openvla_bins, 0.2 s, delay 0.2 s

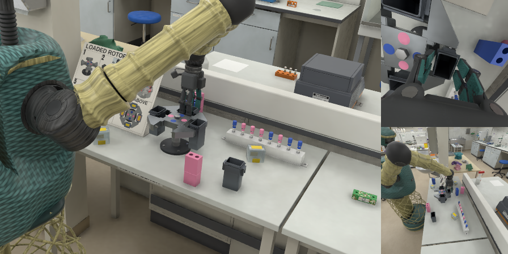R -2 -74 1748, -8 90 43, 51 -33 80, 54. Base. Camera 881, 7 -88 -46

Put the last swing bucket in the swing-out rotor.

129 121 124 128 128 128 124 128 128 128
